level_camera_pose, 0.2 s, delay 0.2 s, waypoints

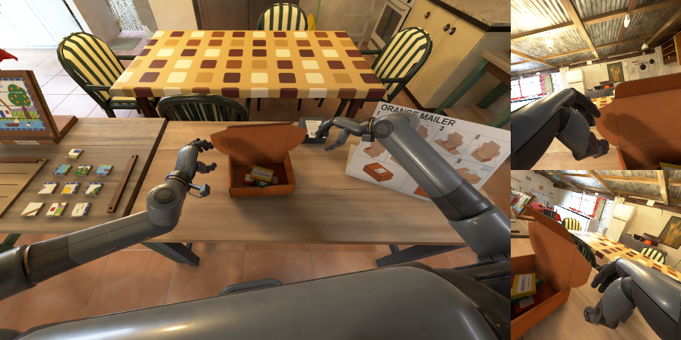R 247 486 471, -39 92 3, -41 -20 89, 37, tips 17 22 123, 26 75 124, 6 76 124, -15 77 121. L -145 466 387, 40 69 61, 28 54 -80, 43, tips 17 -17 124, 26 -76 125, 6 -77 125, -15 -77 121. Base. Head -8 54. Camera 669, 0 81 58, 100 0 0
R562622368461592503459480589037t500500500i500500500m500500500r500500500 L464617347540569561528554420043t500500500i500500500m500500500r500500500 B500500500 E500500

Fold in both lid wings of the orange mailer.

R561620374441581500478484596042t500496501i500501500 L452618352560568542529530409043
